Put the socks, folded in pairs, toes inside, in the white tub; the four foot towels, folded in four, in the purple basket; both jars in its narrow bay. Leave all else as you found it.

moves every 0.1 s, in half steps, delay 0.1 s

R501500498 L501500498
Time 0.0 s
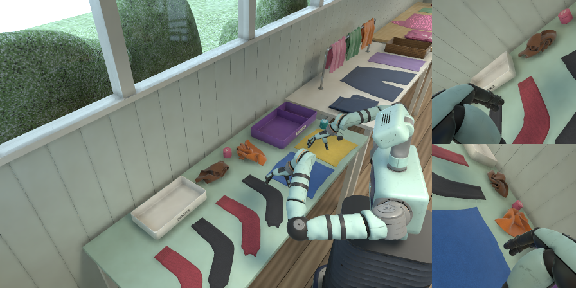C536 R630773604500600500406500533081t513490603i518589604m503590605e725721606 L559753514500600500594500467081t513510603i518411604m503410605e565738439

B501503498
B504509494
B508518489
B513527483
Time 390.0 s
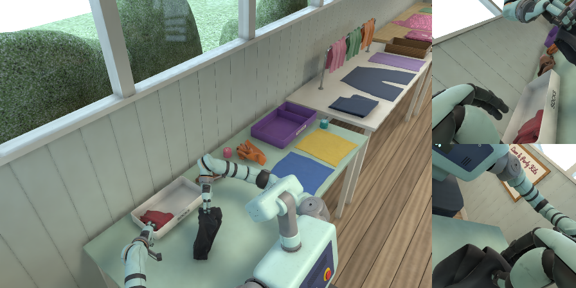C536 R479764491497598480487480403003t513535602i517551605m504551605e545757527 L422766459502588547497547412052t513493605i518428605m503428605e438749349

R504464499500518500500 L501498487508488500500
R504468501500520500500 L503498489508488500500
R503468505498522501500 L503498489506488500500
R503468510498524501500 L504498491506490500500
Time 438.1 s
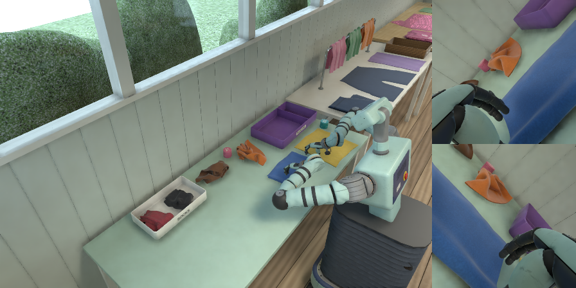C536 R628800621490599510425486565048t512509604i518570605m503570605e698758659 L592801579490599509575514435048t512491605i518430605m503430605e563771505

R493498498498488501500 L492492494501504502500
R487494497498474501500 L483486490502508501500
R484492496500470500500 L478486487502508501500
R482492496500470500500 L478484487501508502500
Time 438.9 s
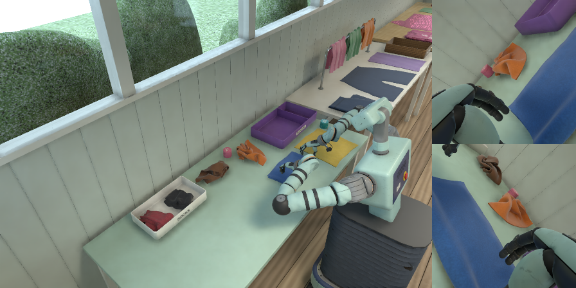C536 R622798621490599505407489534049t512509604i518570605m503570605e704756660 L584795575490599512568515428048t512491605i518430605m503430605e561766494

R484494496499470498500 L480484489501508502500
R483494498499470498500t501499500i500501500m500501500 L479484489501508502500
R483494498500470500500 L479486489502510501500
R485494498500470500500 L480486489502510499500
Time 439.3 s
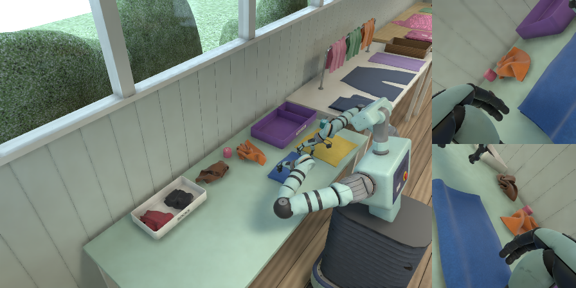C536 R618797620490599502401490511050t513508604i518571605m503571605e705754661 L579792573490599513563517424048t512491605i518430605m503430605e561762486

R484494496499470498500t500499500 L478484487500508500500
R482492496499470498500 L478484487501508502500
R483492498499470498500 L480486489502508501500
R483494498499470498500 L480486489502508501500
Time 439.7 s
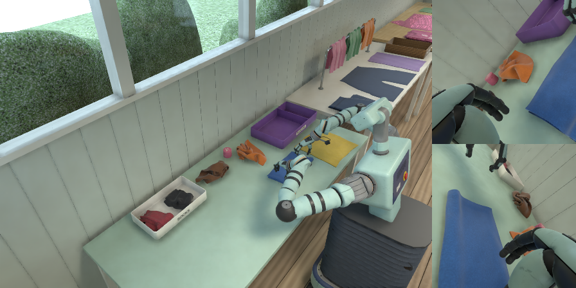C536 R614795619491600500401491488051t513507604i518571605m503571605e704752661 L574788571490598515557518420048t512491605i518430605m503430605e562758478

R482494496500470500500 L479484489502508499500
R482492496500470500500t500499500i500501500m500501500 L478484487500508500500
R484492496500470500500 L478486487501508502500
R484494496502470499500 L480486489502508501500
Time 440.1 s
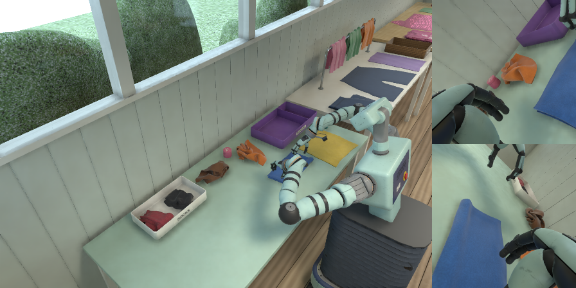C536 R610793619493600497407492465052t513507604i518572605m503572605e701752660 L569785568491598516552518416048t512491605i518430605m503430605e564754471

R482494496502470499500 L480484489502508501500
R483492498499470498500 L479484489500508500500
R483492498501470498500 L479484489500510500500
R484494496502468499500t500499500i500501500m500501500 L479484489502510501500
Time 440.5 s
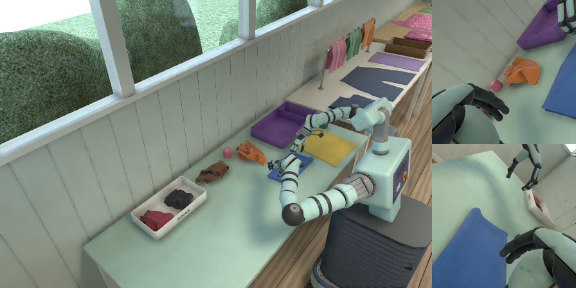C536 R606792618495600496417494444053t513507604i518572605m503572605e695753659 L564781566492598517546519413048t512491605i518430605m503430605e566750465

R484494496502470499500 L480486487502508501500
R485494498502472499500 L482486488502506499500
R491496498500484500500 L490490492500504500500
R498500499500496500500
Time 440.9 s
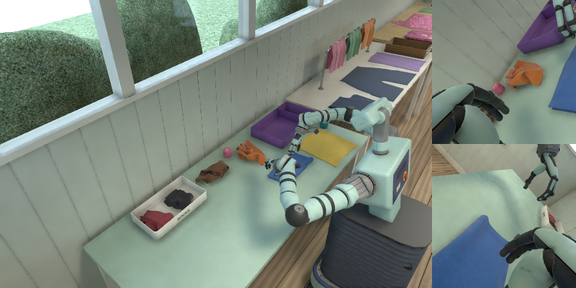C536 R602790618496600496432495427054t513506604i518573605m503573605e688754657 L560778564492598519541521411048t512491605i518430605m503430605e568746461

R502500499 L502500499
hold
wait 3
R502502501
hold
